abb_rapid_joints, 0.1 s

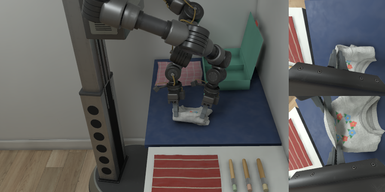R joints 70 -2 -129 60 -65 9 -20, 445 -144 64, -26 -22 -94, 3 97 -23, 4. L joints 57 -15 -117 75 -49 -30 -7, 322 -143 63, 6 -24 -97, 2 97 -24, 6. Torso joints 936. Base. Camera 555 -1422 1093, -23 78 -57, 97 22 -9
T_ROB_R: MoveAbsJ [69.5,-1.6,-128.7,59.5,-65.1,8.8,-19.7], vmax, fine, tool0;
T_ROB_R: g_MoveTo 3.5;
T_ROB_L: MoveAbsJ [56.9,-14.8,-116.5,75.0,-49.3,-29.7,-6.7], vmax, fine, tool0;
T_ROB_L: g_MoveTo 6.1;
Set_torso [935.8];
Set_base [0.0,0.0,0.0];

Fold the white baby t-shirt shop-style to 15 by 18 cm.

T_ROB_R: MoveAbsJ [68.0,-1.5,-130.8,56.6,-64.3,9.2,-21.8], vmax, fine, tool0;
T_ROB_R: g_MoveTo 0.0;
T_ROB_L: MoveAbsJ [53.8,-16.3,-115.9,69.1,-46.0,-29.2,-12.1], vmax, fine, tool0;
T_ROB_L: g_MoveTo 4.9;
